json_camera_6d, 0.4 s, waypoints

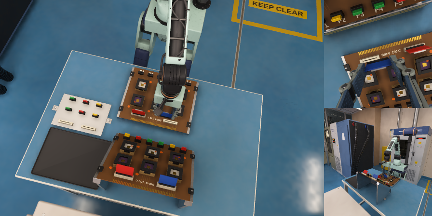R 13 19 1017, -8 42 90, -97 -23 2, 55. Base. Camera 1918, 7 -40 -91
{"arm": {"position": [0.013, 0.019, 1.017], "rotation": [-0.222, 0.876, -0.429, -0.972, -0.235, 0.023], "gripper": 0.055}, "base": [0.000, 0.000, 0.000]}

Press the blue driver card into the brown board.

{"arm": {"position": [0.040, 0.035, 1.056], "rotation": [-0.222, 0.877, -0.427, -0.972, -0.232, 0.029], "gripper": 0.046}, "base": [0.000, 0.000, 0.000]}
